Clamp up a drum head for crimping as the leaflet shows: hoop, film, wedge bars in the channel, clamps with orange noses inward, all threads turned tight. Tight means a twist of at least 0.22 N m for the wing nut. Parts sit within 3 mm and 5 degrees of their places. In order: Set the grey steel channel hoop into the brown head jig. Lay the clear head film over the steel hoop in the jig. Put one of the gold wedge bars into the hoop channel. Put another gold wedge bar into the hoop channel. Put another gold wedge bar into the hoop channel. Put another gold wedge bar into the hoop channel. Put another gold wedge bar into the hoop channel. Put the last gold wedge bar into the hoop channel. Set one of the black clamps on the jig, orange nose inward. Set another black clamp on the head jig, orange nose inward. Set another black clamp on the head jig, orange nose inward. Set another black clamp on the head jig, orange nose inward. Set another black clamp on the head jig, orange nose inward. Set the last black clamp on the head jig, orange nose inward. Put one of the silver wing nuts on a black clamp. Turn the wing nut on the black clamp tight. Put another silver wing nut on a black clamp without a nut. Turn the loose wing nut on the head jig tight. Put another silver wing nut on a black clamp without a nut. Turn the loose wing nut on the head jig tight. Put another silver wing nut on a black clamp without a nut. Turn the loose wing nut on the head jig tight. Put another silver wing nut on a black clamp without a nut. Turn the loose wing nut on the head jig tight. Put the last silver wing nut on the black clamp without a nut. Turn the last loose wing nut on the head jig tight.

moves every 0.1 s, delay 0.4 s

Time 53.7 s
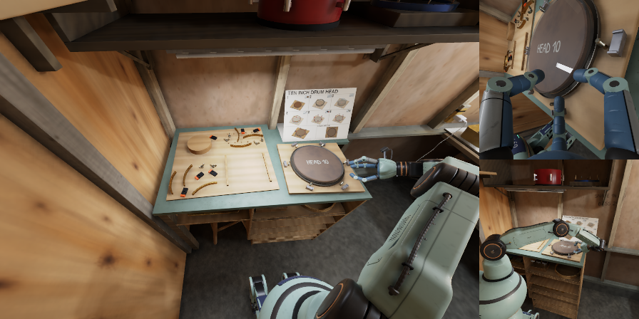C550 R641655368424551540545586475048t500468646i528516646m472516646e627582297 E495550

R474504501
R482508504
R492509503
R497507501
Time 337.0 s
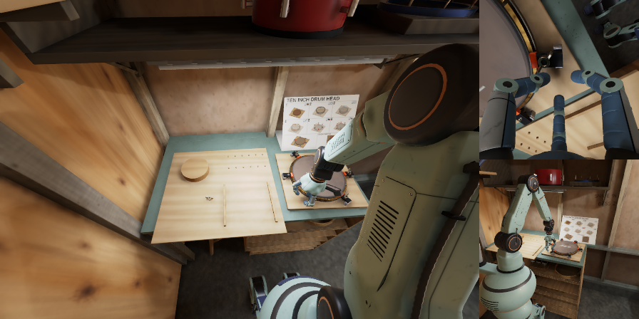C550 R576659334500600500412500453033t500477646i523513647m478513647e564522288 E495550

R514500499500517500500t500510496i487493494m513492494
R513500500500516499500t500494503i507504504m493504504
R509500500500510499500
Rm490506505
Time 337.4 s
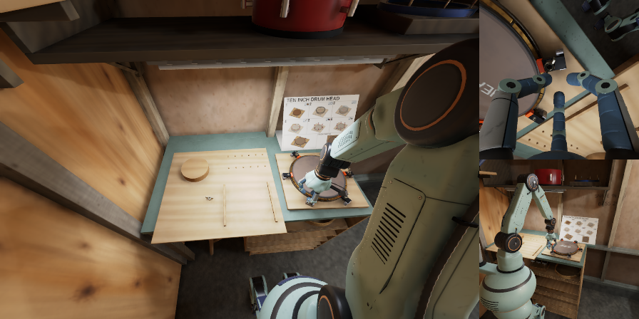C550 R580656334500600500405500468021t500481645i516509645m484509644e566522287 E495550

hold
Ri502501501
R499501499
R498503495
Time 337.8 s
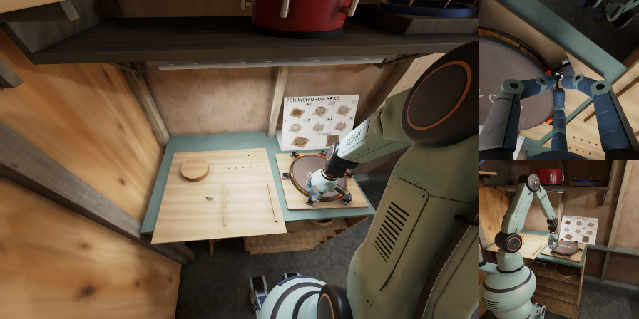C550 R585656334500600500400500490019t500481646i515509645m485508645e568522287 E495550

R497506492
R497508495
R498510498500504500500
R499507501500522500500
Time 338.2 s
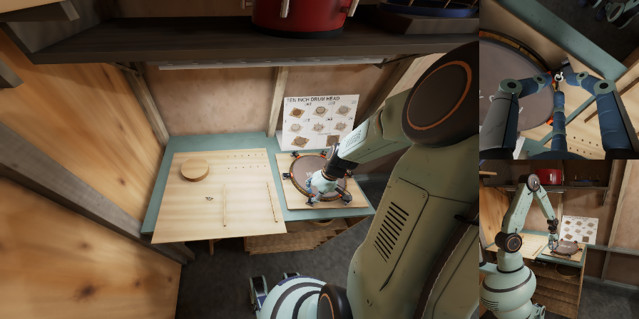C550 R585657334500600500401500490024t500480646i517510647m482510646e568522287 E495550

R498503502500542500500
R497500503500552500500
R497500504500554500500
R498500504500554500500m499499500
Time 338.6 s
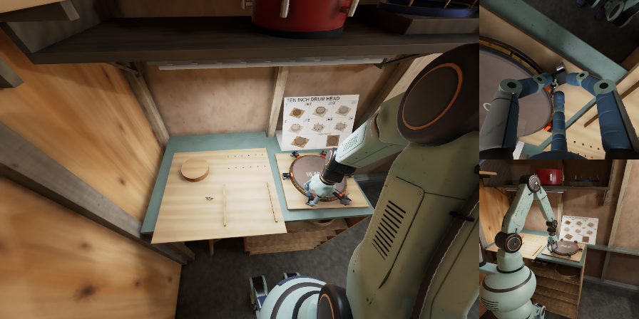C550 R584660332500600500400500497025t500480646i518510647m482510646e568523289 E495550

R499500504500553500500
R500500504500554500500
R501500505500554500500t500502500m499499500
R502500505500554500500m499498500
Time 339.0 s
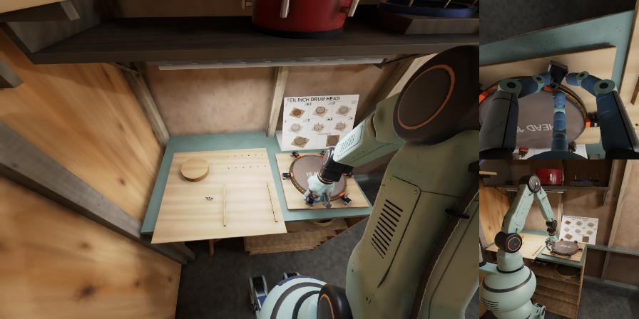C550 R583661334500600500433500574025t500478647i518510647m483511646e568524290 E495550

R503500504500554500500
R503500503500554500500
R503500502500553500500
R504500502500553500500t500503499
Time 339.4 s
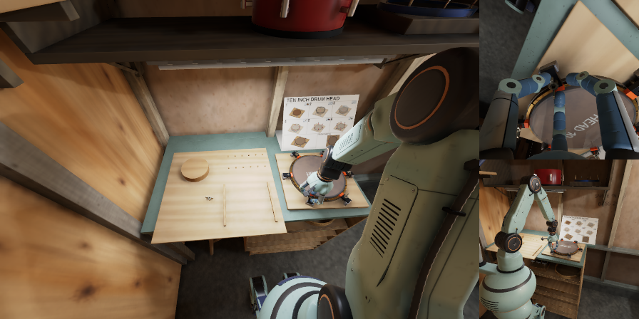C550 R583661336500600500508500600025t500478647i518510647m482511646e568525291 E495550

R504500501500553500500
R504501500500554499500
R504501500500554499500t500504498m497495501
R504500499500554500500t500505498m496495501
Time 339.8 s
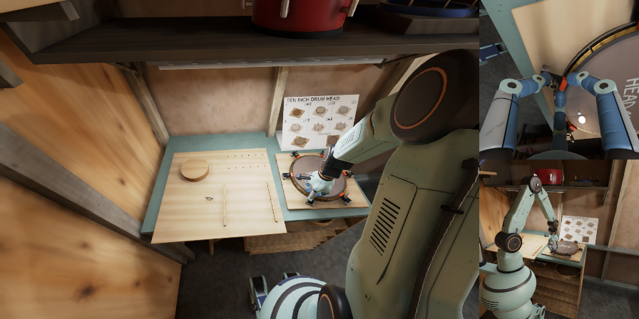C550 R585661336500600500577500563026t500478647i518510647m484512646e569525292 E495550

R503500499501550500500
R502500501501532499500t500507497m492494501
R502500502500513499500t500509497m489492502
Rm487491502
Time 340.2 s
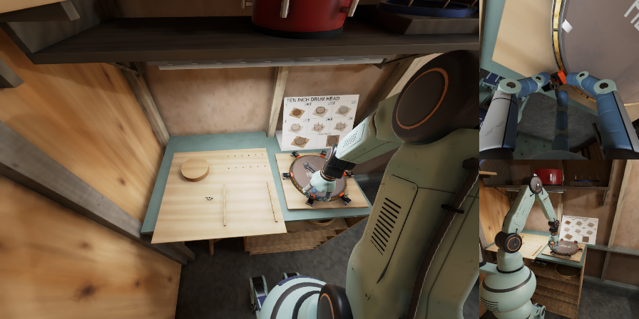C550 R586661336500600500600500498026t500477648i518510647m487515646e569525292 E495550

Rt500511496m485491503
R501500504501499500500t500512496m484490503
R500500504501486500500m483489503
R500500505501471500500t500513496m482488503
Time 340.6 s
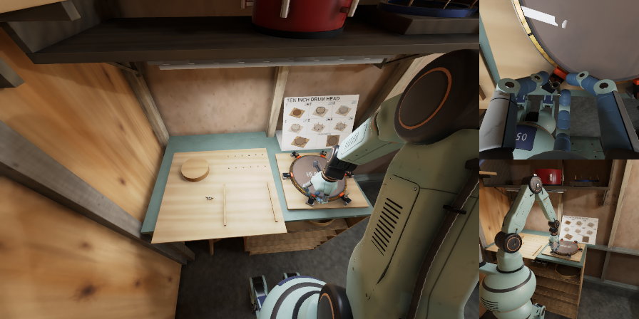C550 R587661335500600499592500461026t500475648i518510647m491517645e570525291 E495550

R499498505501462500500t500512495m483488502
R497495503500460500500m485488501
R496486501500475500500m488489500
R492477502500491500500m492491499
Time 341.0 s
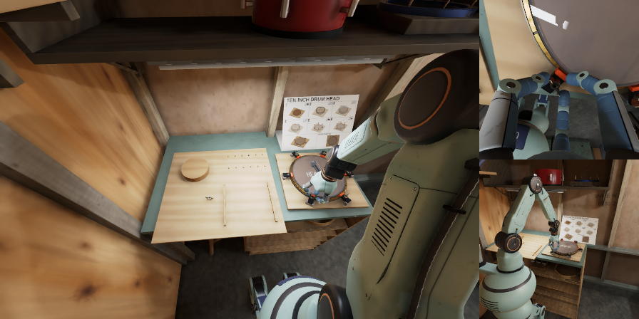C550 R587661336500600500597500477026t500477647i518510647m487515646e570525291 E495550

R473476505t500504499m496490498
R453481509t500493503i501501500m504500499
R442488509500500500500t500491504m510508500
R438493506t500492503m510509500
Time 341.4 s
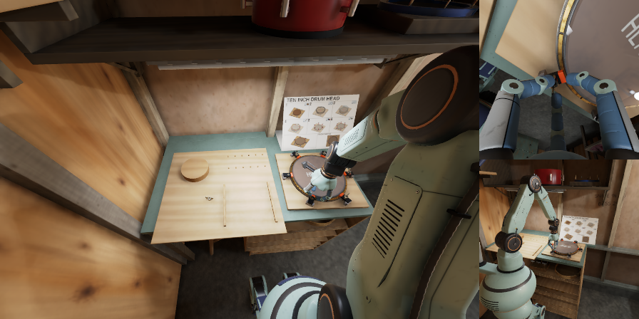C550 R585656337500600500598500522025t500487644i518510647m473507649e568524289 E495550

R437497501t500496501m507507499
R437500499
R436501500500501501500
R437501501500502501500
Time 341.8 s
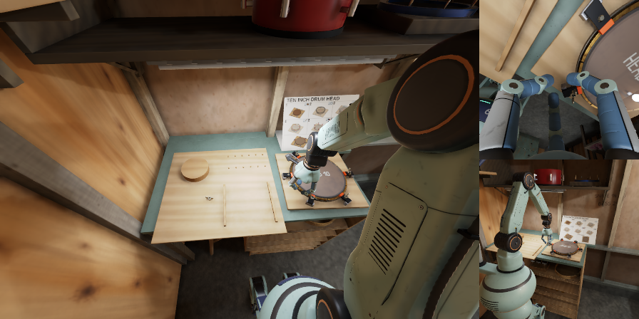C550 R564649340501600500597499523027t500481646i518511647m476506647e560520285 E495550

R437501502500503501500
R437502503500504501500
R437507504500504501500
R438513505500505501500
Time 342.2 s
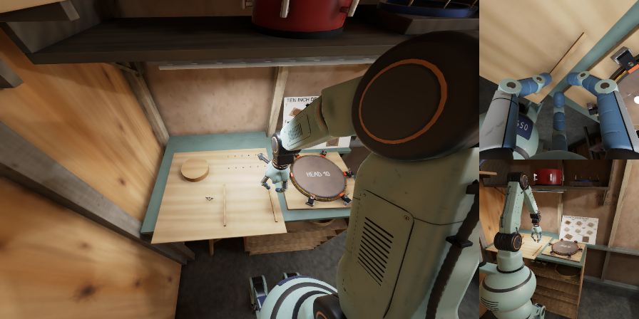C550 R536649340501600500598499522027t500479647i518511647m481511646e550520284 E495550

R441520505500506501500
R448524504500506501500
R460522503500504501500
R473515502500503501500
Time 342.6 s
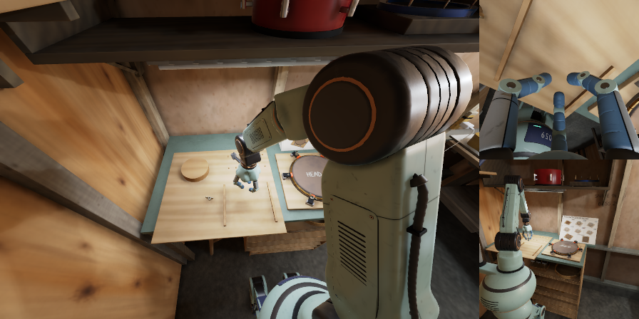C550 R508650341500600500599499516027t500479647i518511647m481511646e538524288 E495550

R487508501
hold
hold
hold
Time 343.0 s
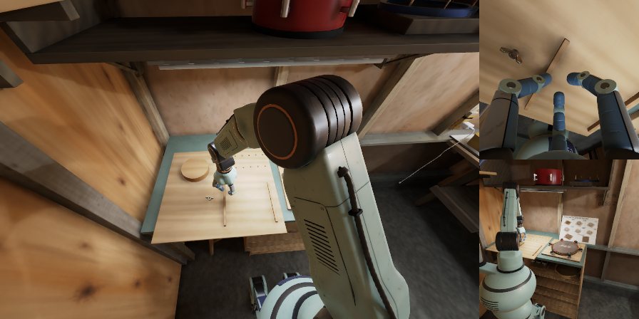C550 R488659342500600500600500509027t500479647i519511647m481511646e525533294 E495550

R500500500
hold
R500506501
R500517503
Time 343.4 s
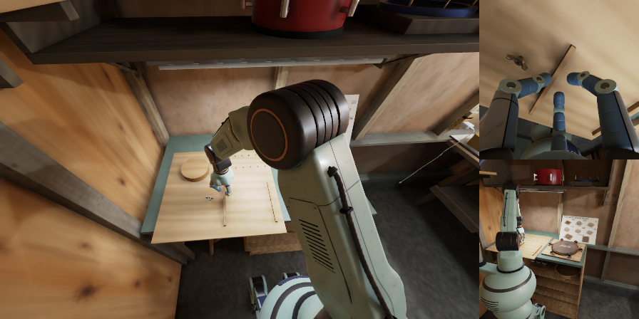C550 R486661343500600500600500508027t500479647i518511647m481511646e523535295 E495550

R499523503
R499522502
R500516500
hold
R500501500
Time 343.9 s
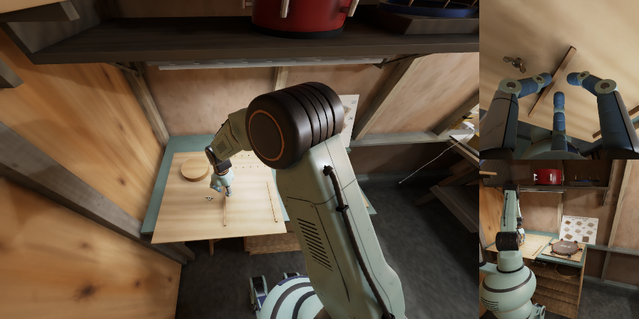C550 R486664343500600500600500508027t500479647i518511647m481511646e522537297 E495550

hold
Rt500505500i496497500m504498500
hold
Rt500505500i496497500
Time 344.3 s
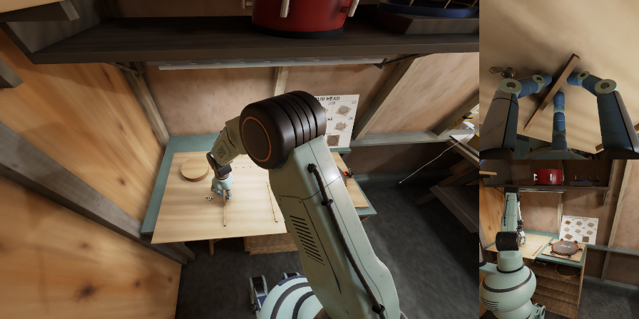C550 R486671344500600500600500508027t500479647i518511647m481511646e520541300 E495550

Rt500505500i495497500m500499500
Rt500505500i495497500m499500500
Rt500505500i495496499
Rt500500499i494496499
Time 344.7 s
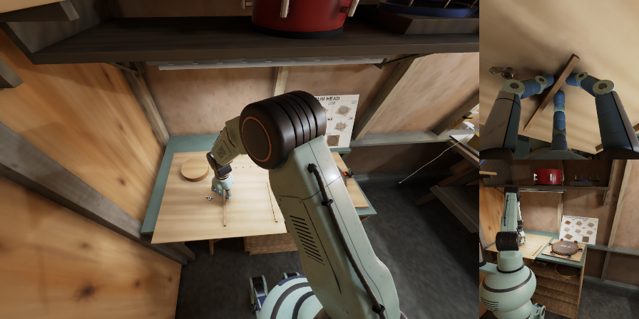C550 R486671344500600500600500508021t500483647i516510647m484510647e520541300 E495550

Rt500499499i494495499
Ri494495499
Ri493495499
Ri492494498
Rt500506497i489492493m508495496
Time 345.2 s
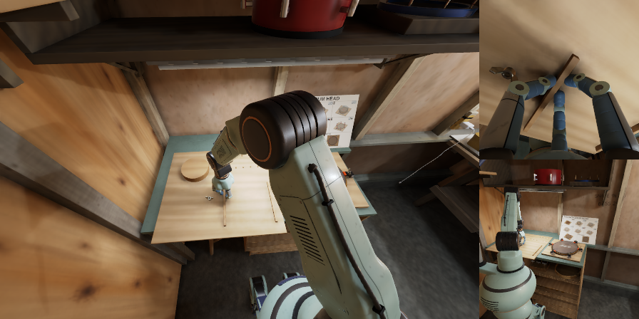C550 R486670344500600500600500508017t500486647i513509648m483510647e520541300 E495550

Rt500519490i475483481m523487486
Rt500529481i466477466m534480473
Rt500531478i469476466m530480473
Rt500530479i469476465m528481473
Rm527481474
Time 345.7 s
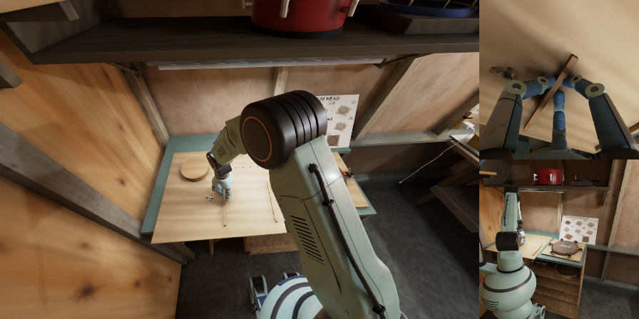C550 R486670344500600500600500508014t500485646i509508648m484509646e520541300 E495550

Rt500529480
hold
R499500501
R499500505
R497500511
R495500519
R494500525
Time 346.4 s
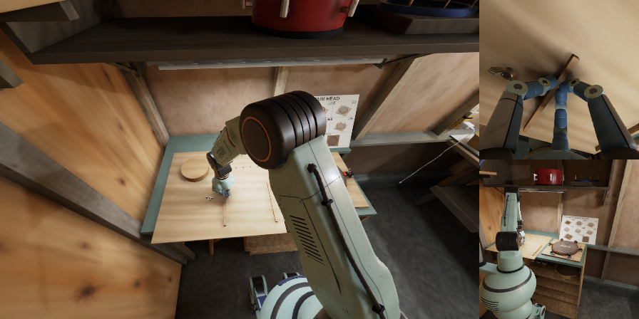C550 R486671344500600500600500508004t500488645i503507645m493508642e520541300 E495550

R493500530
R493500532
R493500534
R494500531
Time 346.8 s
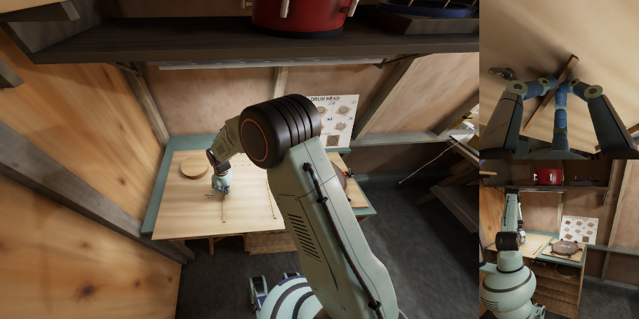C550 R484671349500600500600500508004t500488645i502507645m493507642e520543302 E495550

R494500528
R495500522
R497500515
R498500509
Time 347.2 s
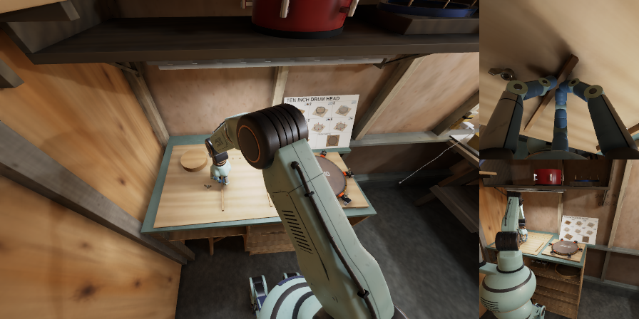C550 R482671362500600499600500508004t500488645i503507645m493507642e519551307 E495550

hold
hold
hold
hold
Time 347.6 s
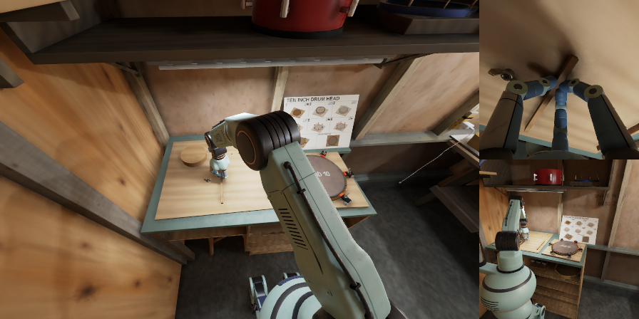C550 R480671370500600499600500508004t500488645i503507645m493508642e518557311 E495550

Rt500516491i482487485m515489489
Rt500501500i499500500m501500500
Rt500498500i502501500m498501500
Rt500496500i503502500m497502500
Rt500493500i510504500m494502501
Rt500492500i511503500m494501502
Rt500496501i511502501m493501503
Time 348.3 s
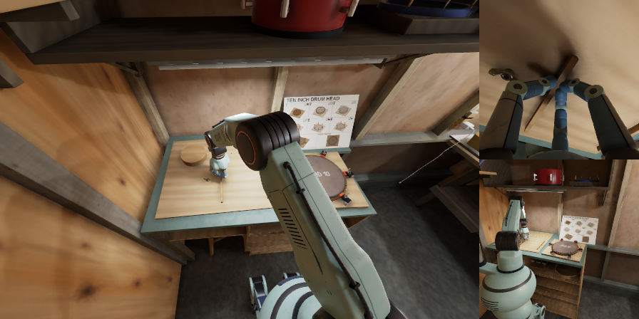C550 R480671370500600500600500508005t500487645i503508645m493508643e518557311 E495550

R500500500i507500501m495500503
R500499500m496500502
R500497500
R499490500500499500500
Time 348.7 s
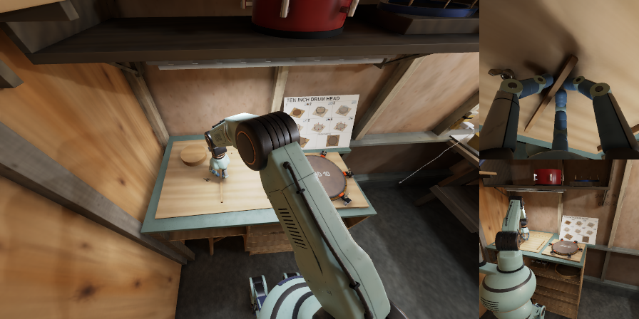C550 R480671370500600500600500508018t500480646i511511646m488510644e518557311 E495550

R498480500500497500500i501500500
R493478497500485500500t500499500m499501500
R485485494500466500500i501500500
R479492492500453500500
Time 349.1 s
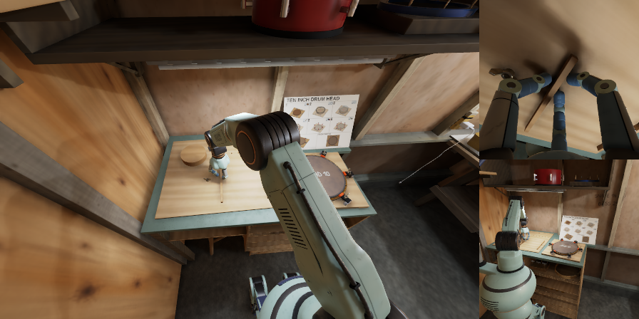C550 R480670370500600500600500508025t500479647i518511646m482510646e518557311 E495550

R476497492500448500500
R476499491500447500500
R477500491500449500500
R481500493500458500500
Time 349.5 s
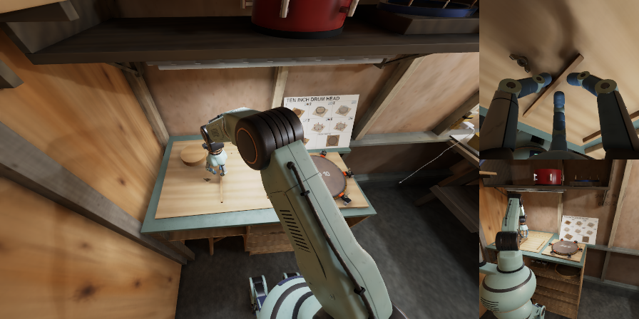C550 R475662368500600500591500542027t500478647i518511646m482511646e516553307 E495550

R486500495499468500500
R492500497499481500500
R497500499500493501500
hold
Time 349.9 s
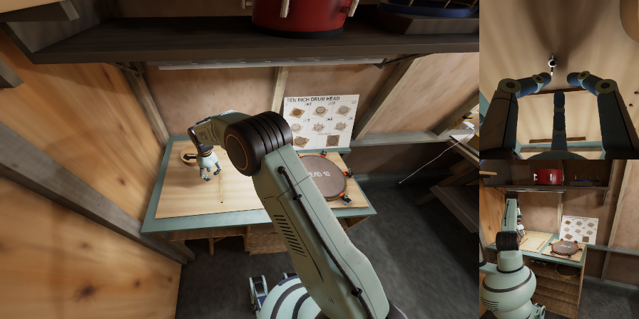C550 R466661365500600500544499590027t500478647i519511646m481511646e512554306 E495550

hold
R500512499500498500500
R500522499500496500500
R500523499
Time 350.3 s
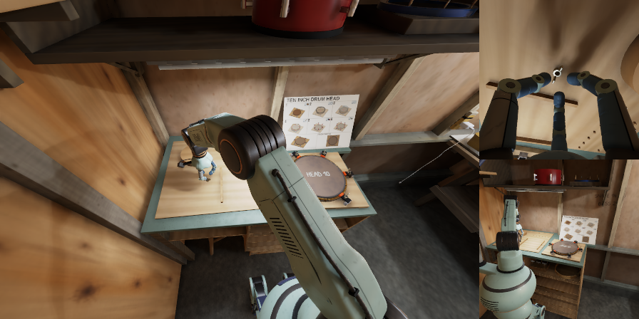C550 R462661363500600500513500599027t500478647i519511646m481511646e510556305 E495550

R500518500
R500511500
hold
Rt500506500i496497500m505497500
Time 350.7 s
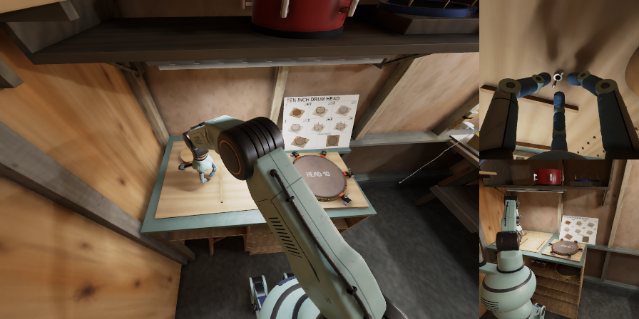C550 R462666363500600500510500600027t500478647i519511646m481511646e509558306 E495550

Rt500501500i499499500m501499500
Rt500505498i494497498m506496498
Rt500506498i493496497m507496497
hold
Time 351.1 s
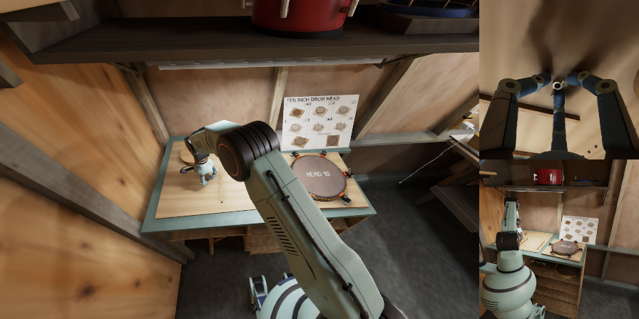C550 R462671363500600500509500600027t500478646i518511646m481511646e508560307 E495550

hold
hold
Rt500503499m503497499
hold
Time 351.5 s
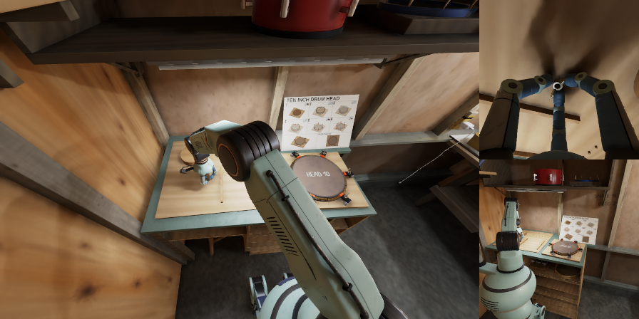C550 R462671363500600500509500600014t500484645i513507644m487508645e508561307 E495550

R500499500
R501490500500499500500
R505478500500495500500
R518467500500484500500
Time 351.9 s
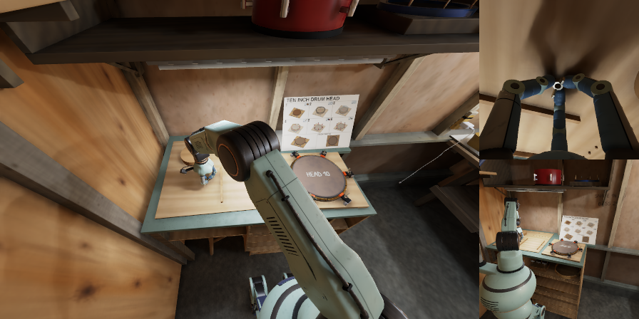C550 R462671363500600500509500600013t500484645i512507644m488508645e508561307 E495550

R532462501500473500500
R543463501500463500500t500504498i497498499m503496498
R550469501499457500500
R555479501499453500500
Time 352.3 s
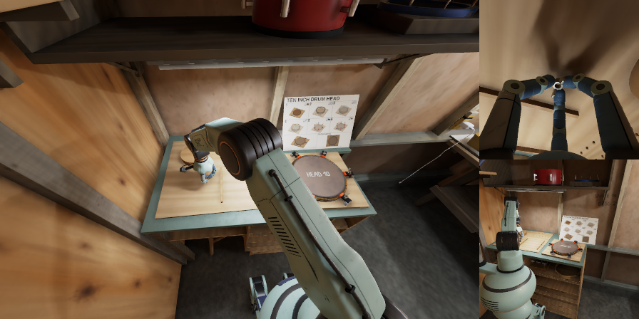C550 R464665363500600500503500600013t500484646i512507644m488508645e512554305 E495550

R558489501500450500500
R561496501500449499500
R561499501500449499500
R561500501500449499500
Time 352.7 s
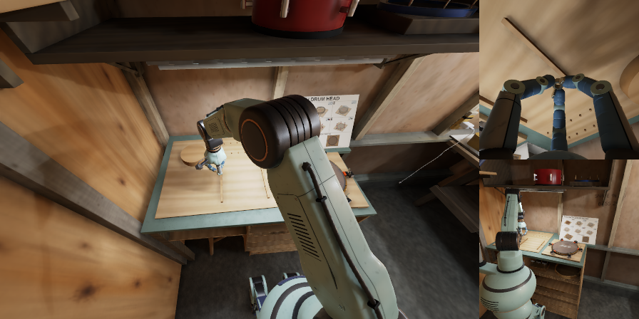C550 R480651363499600500455499589012t500484645i511507644m488507645e522542302 E495550

R561500501500450500500
R561500501499450500500
R560502501500451499500
R559506501500451499500
